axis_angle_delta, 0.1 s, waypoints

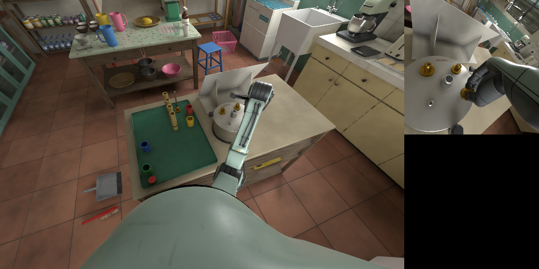R 626 -343 959, 0 0 -100, 84 -54 0, 9, tips 18 41 148, 30 65 149, 9 72 150, -13 52 67. Base. Head -9 54. Camera 102 -12 1544, 58 -10 -81, -16 -99 0

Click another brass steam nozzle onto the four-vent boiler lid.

position: 0.2 0.1 0.1; rotation: -0.81 -0.58 0.00 1.4; gripper: 0.0; thumb: -0.1 1.9 -0.7; index: -0.1 -0.5 -0.2; middle: -0.1 -1.4 -0.7; ring: 0.0 -0.1 0.0
base: 0.0 0.0 0.1
head: 0.8 0.0
